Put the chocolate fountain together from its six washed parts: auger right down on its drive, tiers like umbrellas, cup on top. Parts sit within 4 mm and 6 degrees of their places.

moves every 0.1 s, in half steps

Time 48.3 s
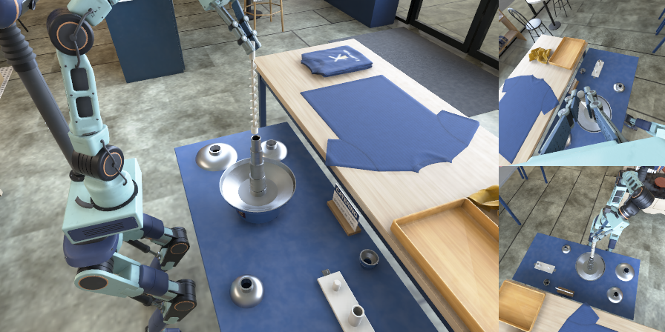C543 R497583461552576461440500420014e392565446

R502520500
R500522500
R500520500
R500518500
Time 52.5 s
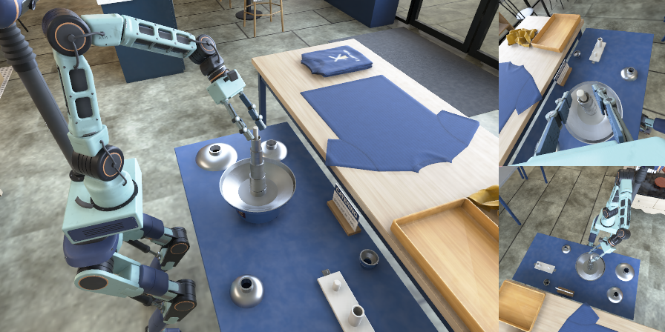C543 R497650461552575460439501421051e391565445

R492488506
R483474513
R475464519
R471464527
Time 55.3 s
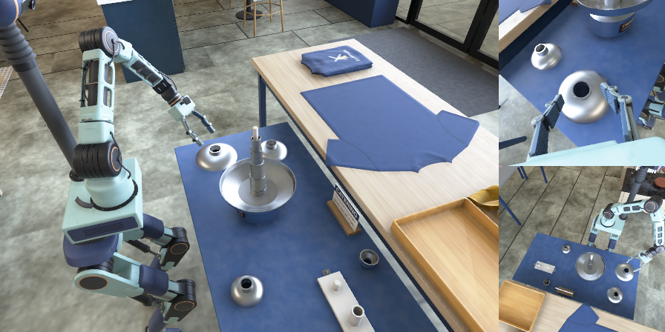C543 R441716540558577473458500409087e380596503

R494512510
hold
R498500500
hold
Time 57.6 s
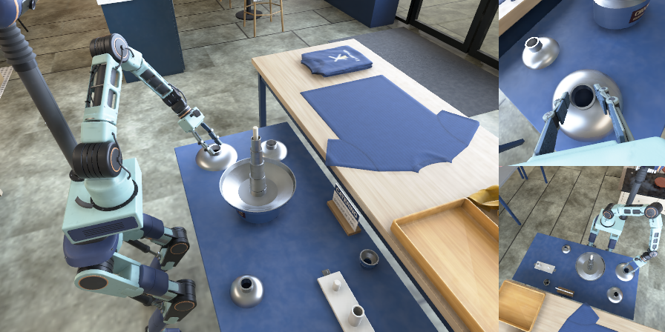C543 R450728537558578474459501409058e384604509

R500462498
R504442496
R511420487
R521406481
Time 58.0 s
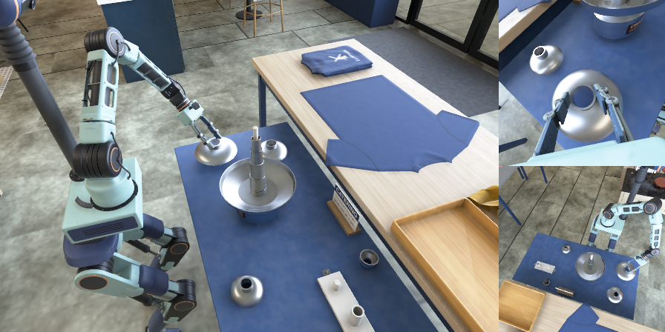C543 R451716535558578475459501409057e384595502

R529402475500502500500
R535402470
R539406470498504500500
R539408470
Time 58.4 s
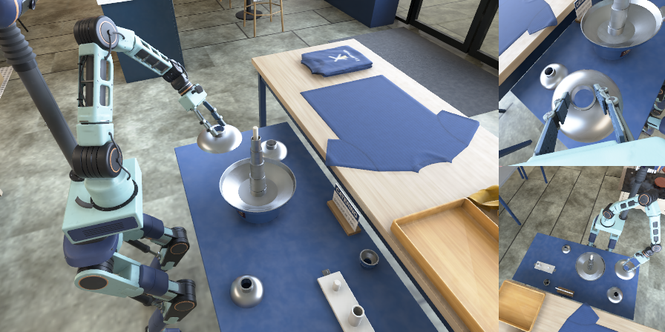C543 R459695529557578474458501409057e387583489

R543406468500504498500
R542404466500504498500
R541406468
R541408468500504498500
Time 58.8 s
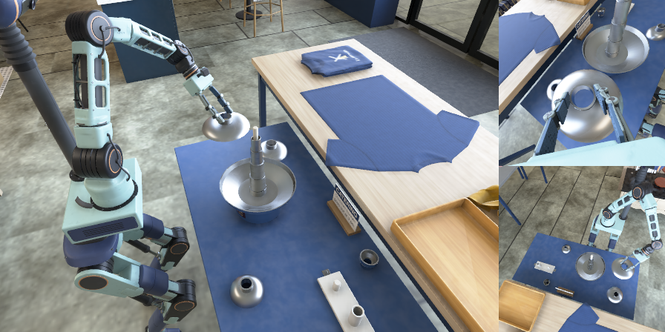C543 R468674522556578473456501410057e389575476

R540408464500504498500
R540408462500504500500
R540408458
R538412456500502498500
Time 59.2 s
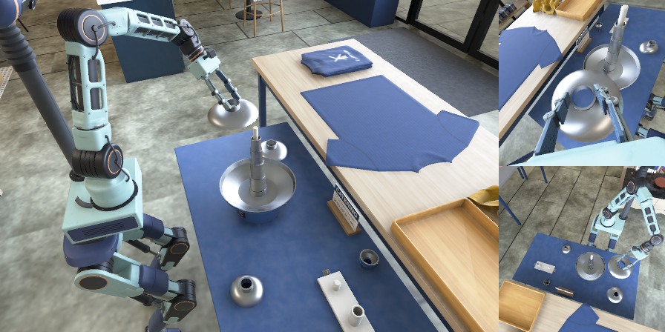C543 R477654514555578471453501412057e390570465

R538414448498504498500
R537418442
R537424434500504498500
R535430426500504498500
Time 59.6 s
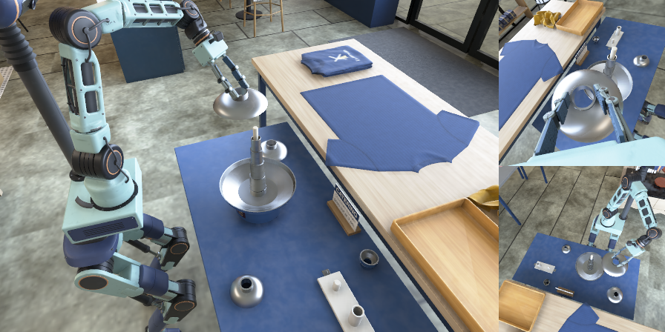C543 R485636501555578470451501413057e390567455

R532438418
R530450415500502500500
R528464407500504500500
R525480403
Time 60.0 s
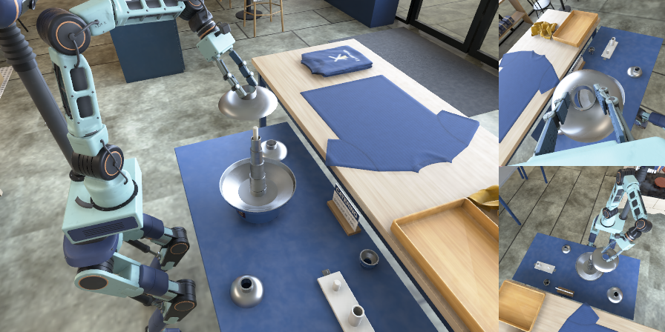C543 R492625481554578469449501414057e389565444

R522498411
R516512421
R511524439
R506534460
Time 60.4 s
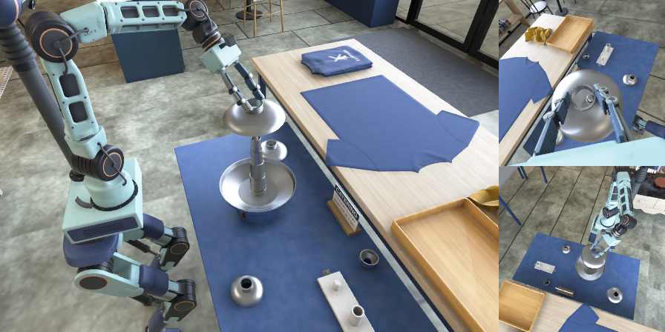C543 R496627464555578469449501414057e386564435

R503544480498502500500
R502554490
R500562498
R498566500
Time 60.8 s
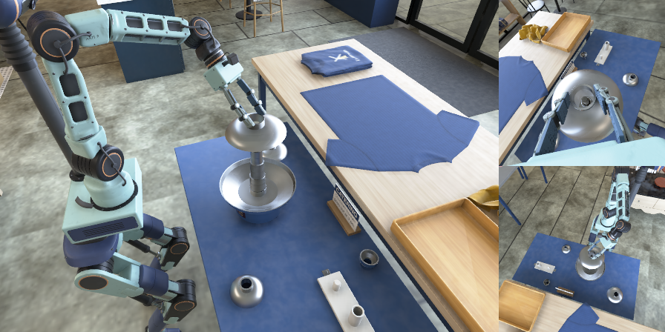C543 R497639461554577467448500415057e387564437

R498566502
R498566502
R498558500
R498548500
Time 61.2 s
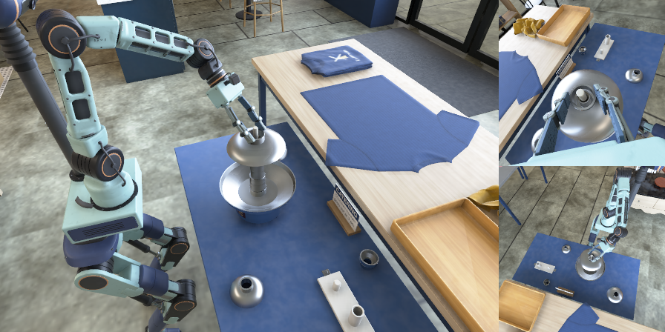C543 R497654461554577467448500414057e390564441

R498530500
R500514500
R500504500
hold
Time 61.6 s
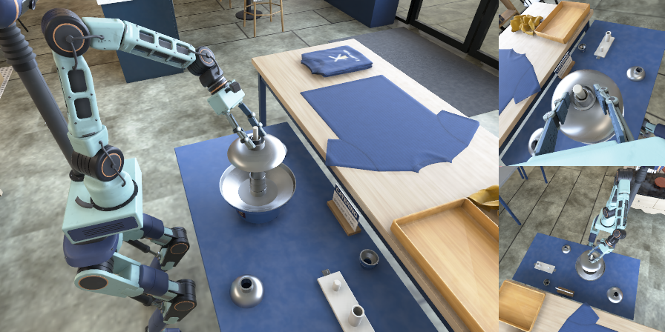C543 R497658461554577467448500414057e391565443

hold
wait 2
R500502498
R500510498
R500526498
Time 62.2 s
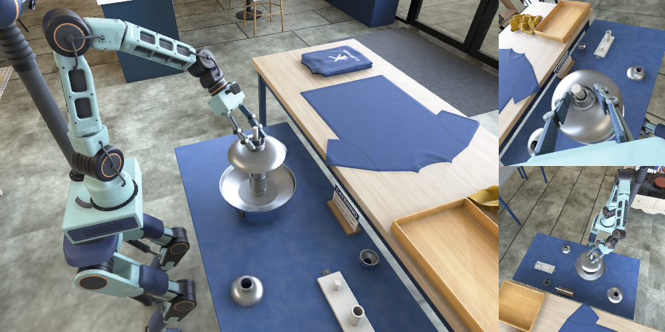C543 R497660461554577468448500414057e391565444

R500538500
R500544500
R500544500
R500536500e507506528
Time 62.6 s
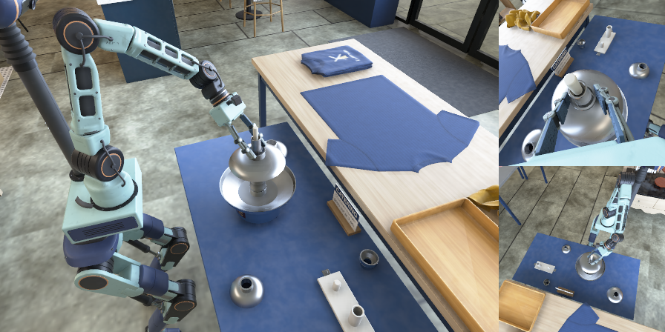C543 R497670461554577467448500414057e394566449

R498528500
R498522502
R500520500
R500514500
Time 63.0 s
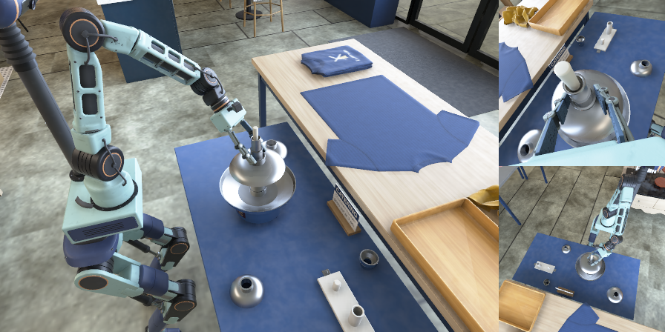C543 R497675461554577467448500414057e396567454

R498506500
hold
hold
R500504500
R500512500
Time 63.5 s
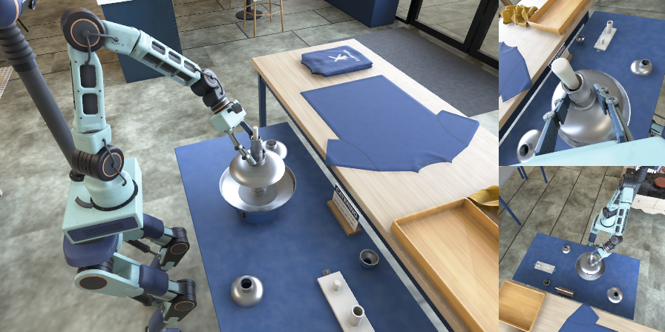C543 R497676461554577468448500414057e396568455

R500526500
R500538500
R500544500
R500542500
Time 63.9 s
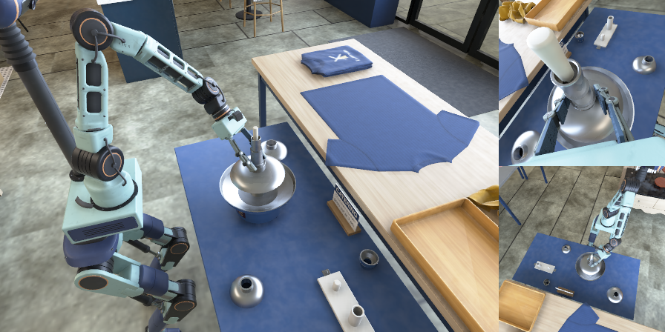C543 R497684461554577467448500414057e399570461

R498532500
R498524500
R500514500
R500508500500500500529
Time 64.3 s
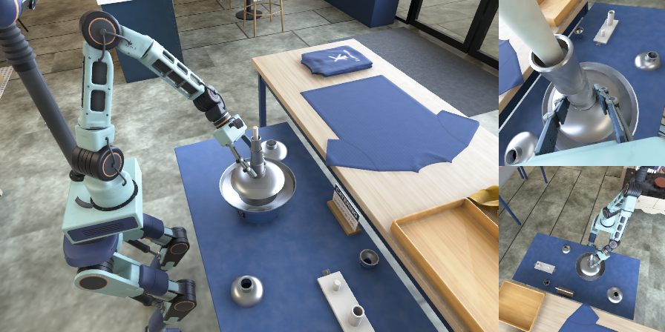C543 R497690461554577467448500414057e401572466

hold
hold
hold
hold
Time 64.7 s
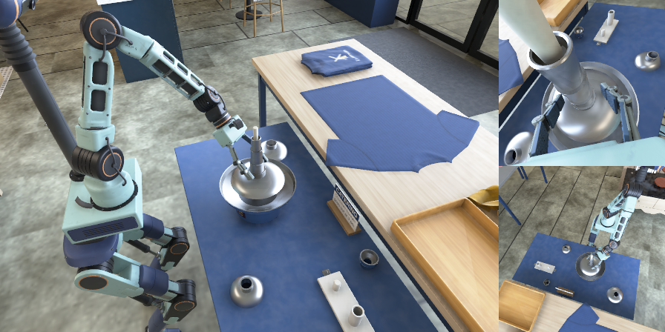C543 R497690461554577468449500414086e401572466

hold
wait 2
R496496502
R492488506
R481474513
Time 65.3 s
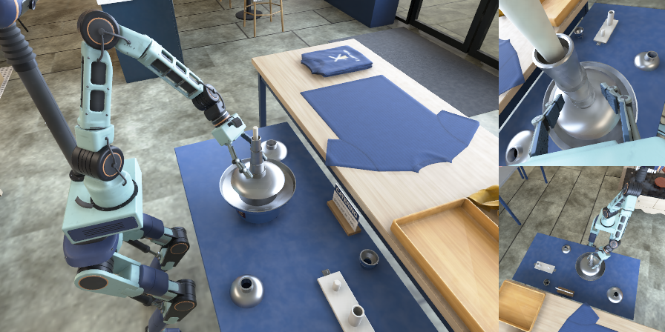C543 R496688462554577468448500414086e400572465

R471462517
R467456526
R468458536
R470468553
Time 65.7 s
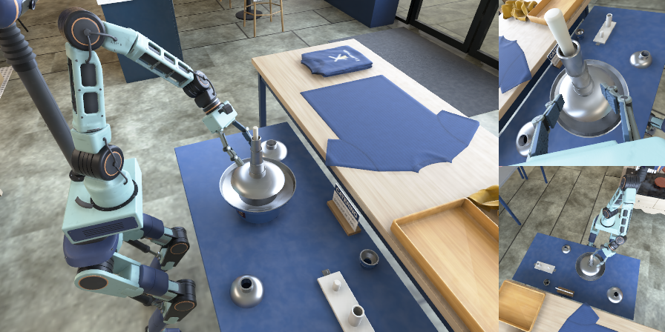C543 R489679469555577468449501414086e394568457

R475480567500498502500
R482494585
R488506595502498504492
R499520602502496504500
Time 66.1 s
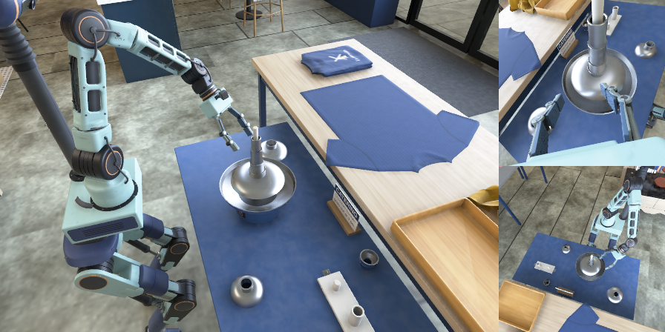C543 R485679488553579469450500413084e394569462

R509528602502494504500
R521536597502494504500
R528542593504496504500
R536550586504496504500
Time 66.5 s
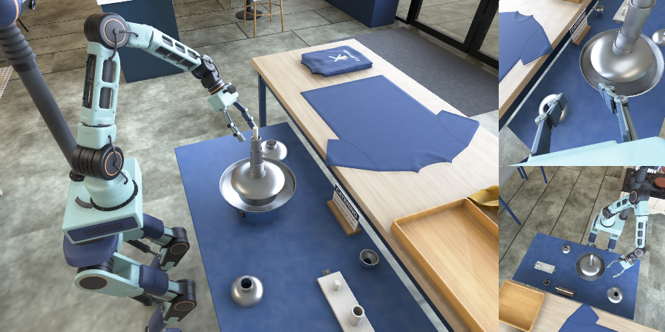C543 R489687509552581472453500412078e399578478

R540554580504494504500
R544558576504494504500
R542558576504494504500
R540560576504494504500
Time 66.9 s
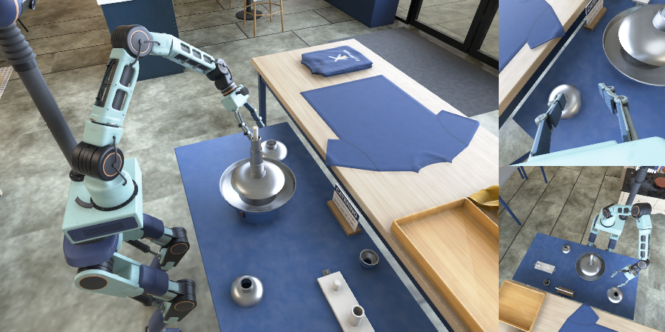C543 R498700527549583475456499410078e409591492

R540562574
R535558568504496502500
R527550563
R522538549
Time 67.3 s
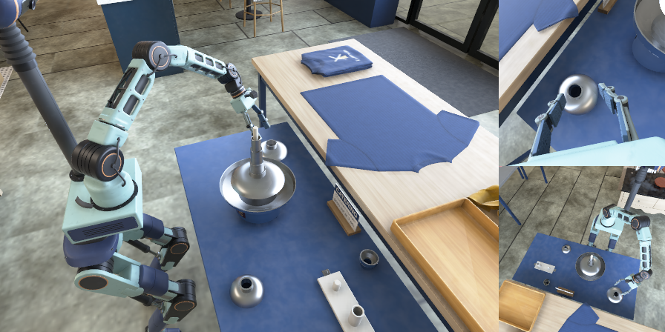C543 R505712541548585477457500410078e418607501

R516530539
R509518524
R507510512
R504502504
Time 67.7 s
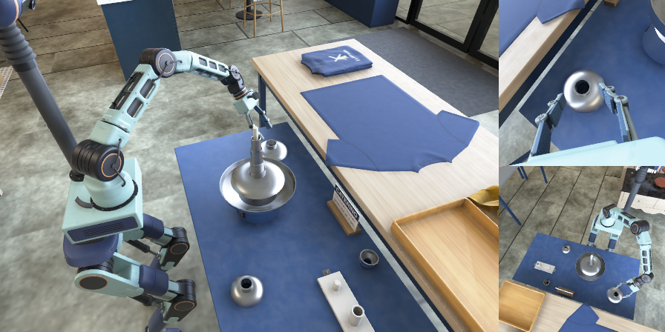C543 R506716546548585477457500410078e420614504

hold
hold
hold
hold
R502504500
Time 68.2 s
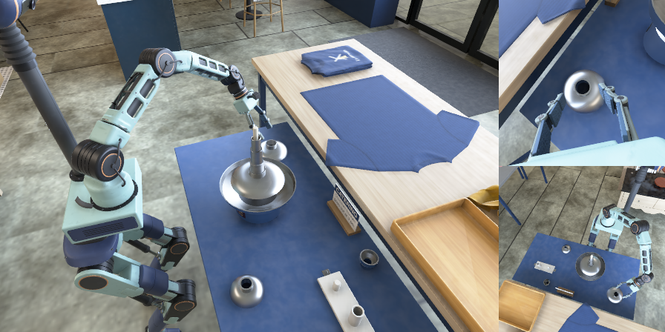C543 R506716546549584478458501409078e420614504

R504510498
R512522493
R518532489
R522538489
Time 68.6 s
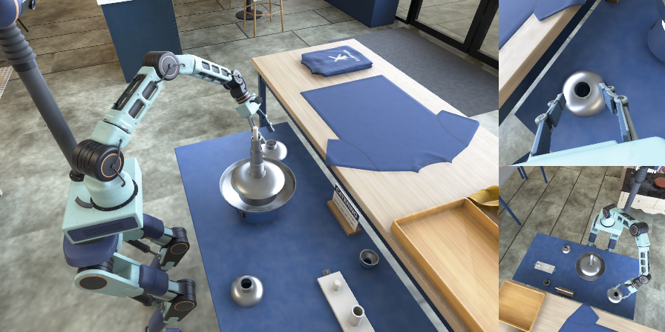C543 R509721544549584478458501409078e422617505

R522536489
R518530491500498500500
R514524493500498500467
R508514498
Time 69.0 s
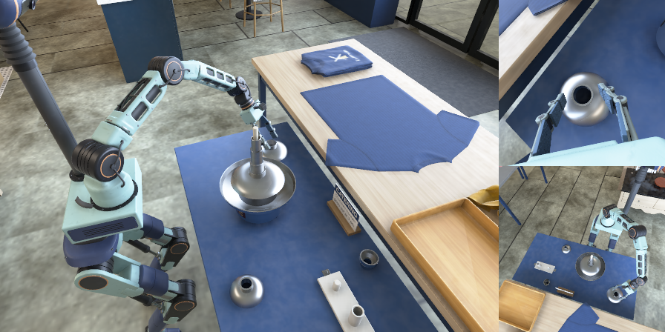C543 R513728542549585478458500409072e425622505

R504508498
hold
hold
hold
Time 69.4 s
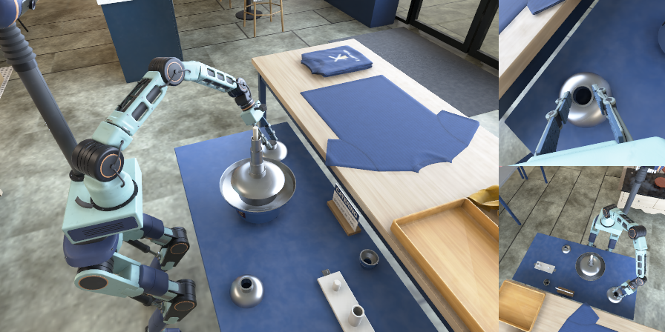C543 R513728542549585478458500409050e426622505

R500494500
R500484500500500500494
R500460498
R500440494
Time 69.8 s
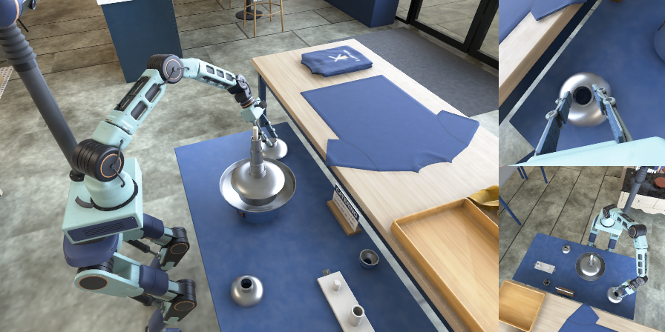C543 R513723542549584478458501409050e425620504

R499418486
R497404474500502500500
R496396466
R496398462498502502500
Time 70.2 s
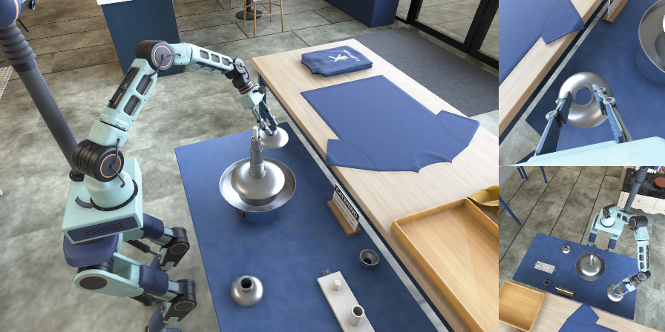C543 R513702536549585478458501409050e422605498

R496402458498504502500
R496402458500504500500
R494402458500504500500
R494400456498504500500
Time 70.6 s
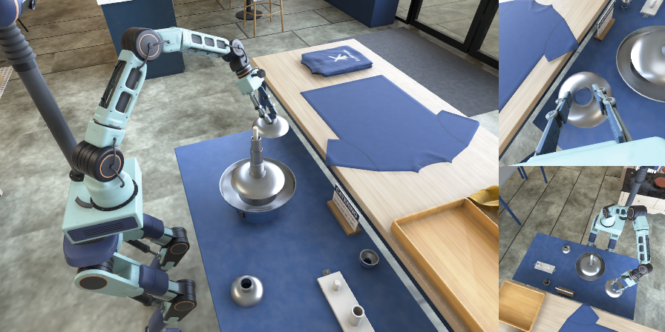C543 R512680527548585477456501410050e417592488

R494402454498504500500
R494402450498504500500
R492406448500504500500
R491406446500504500500
